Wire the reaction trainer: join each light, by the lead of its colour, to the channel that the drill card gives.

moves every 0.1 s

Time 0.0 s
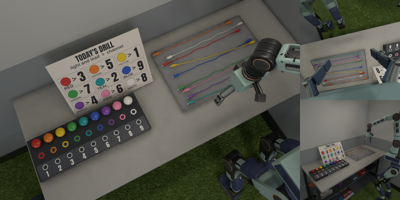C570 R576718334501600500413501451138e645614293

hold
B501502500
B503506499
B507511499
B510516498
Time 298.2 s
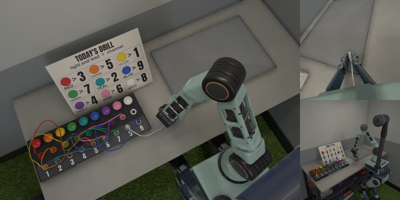C570 R543783356540573555581501441011e548650317

R479461492491503506500
R474459491489504509500
R470458490488504510500
R468457488487504511500
R468457488487504511500
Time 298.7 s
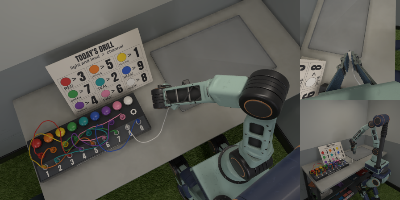C570 R528760350530588536576501435011e566637301

R468457489487504512500
R467458489487504512500
R466458490486503512500
R465459491486502512500
R462460493486502513500
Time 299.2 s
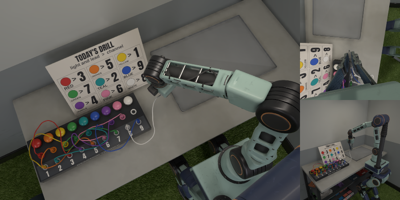C570 R510737344511599511572500431011e573634294

R461461495486501514500
R461462496486501514500
R461463495486501514500
R462467496487500514500
R466474497487500514500
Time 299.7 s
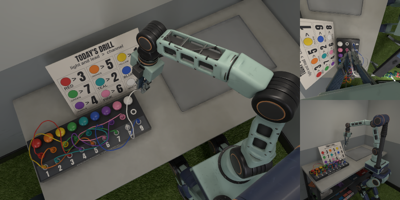C570 R489716341486598486571500430011e571636301

R474491498487500513500e501507523
R483510499488500511500e504507523
R492530502490501510500
R499544503491501510500
R503552504492500510500
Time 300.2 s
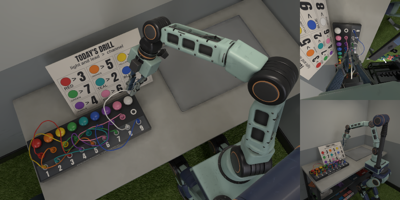C570 R481725340466588466571500429011e573640314

R504554504492500509500
R504555503492500508500
R504554504492501508500
R503551503493501508500
R501548501495500507500
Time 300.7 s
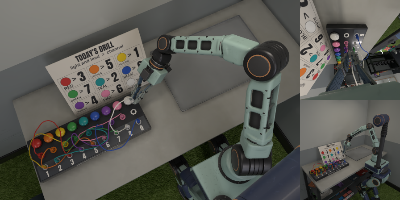C570 R483755342453575453571500429011e577653335

R498542498497500504500
R497535497498500502500
R498522497
R499512498
R499505499
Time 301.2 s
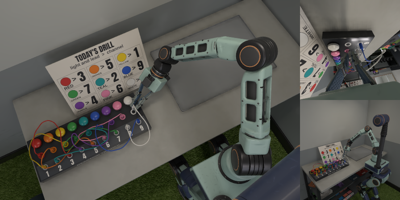C570 R482770341450571450571500429011e577664345

hold
hold
hold
R500500500
hold
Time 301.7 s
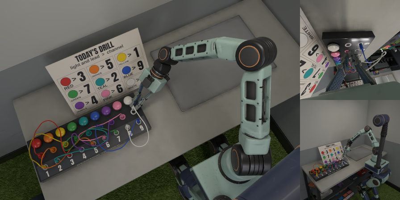C570 R482771341450571450571500429011e577664345

hold
hold
R500506500
R500512500
R499516500
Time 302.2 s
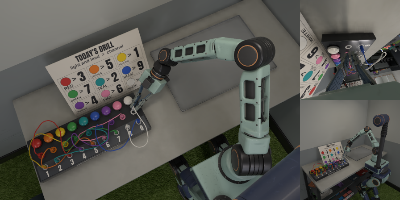C570 R482774341450571450571500429011e576666346

R499516499
R500514500500501500500
R501512500
R500513500
R500513500
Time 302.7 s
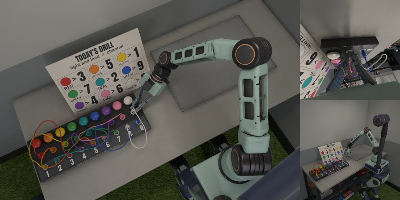C570 R482779341449570450570500429011e576670350

hold
R500509500
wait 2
R500505500
R500501500
R500500500
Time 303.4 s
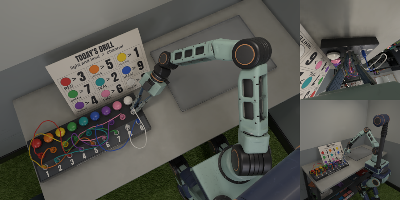C570 R481779341449570450570500429011e576670350

hold
hold
R500500500500500500515
hold
hold
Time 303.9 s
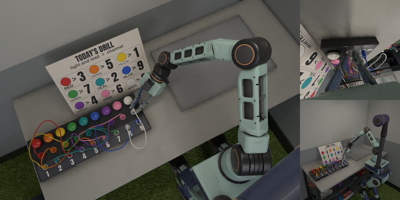C570 R482779341450571450570500429026e576670349

hold
R501498501
R503495503
R505490505
R508483508
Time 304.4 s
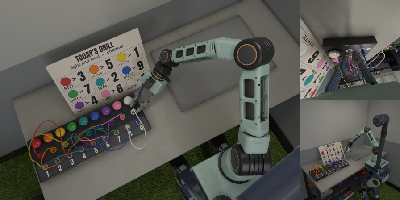C570 R483776342450571450570500429026e577668348

R510475510
R510466510
R507460507
R504456505
R502452503500498499500
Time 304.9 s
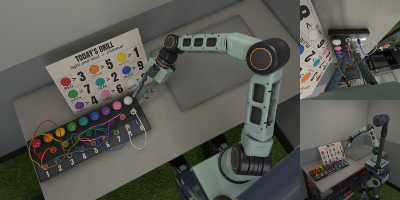C570 R487755347450571451570500429026e582658340

R503449503501497499500
R504449502502497498540
R507450503503495497540
R508453504504494496540
R508458504504494496540
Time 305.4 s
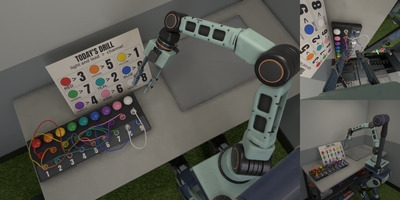C570 R490728349458577452575501434052e582647327

R506467503503495496540
R504479502502496497540
R502490501500498499540
R501496500500499500540
R500499501500500500540
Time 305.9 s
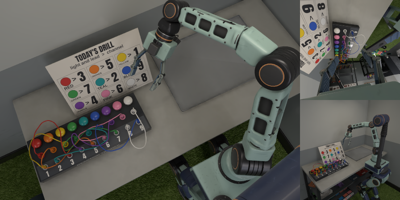C570 R492719350462580453578500438096e581645323

R500500500500500500540
R500501500499500500536
hold
hold
hold
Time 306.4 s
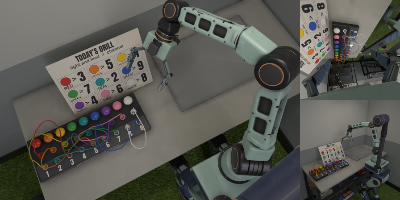C570 R492720350462579452578500438138e580645324

hold
hold
hold
hold
hold
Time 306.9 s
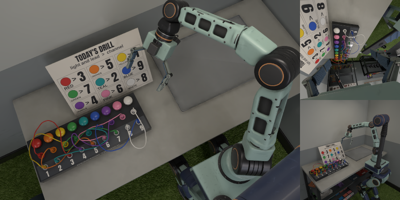C570 R492720350462579452578500438138e580645324

done
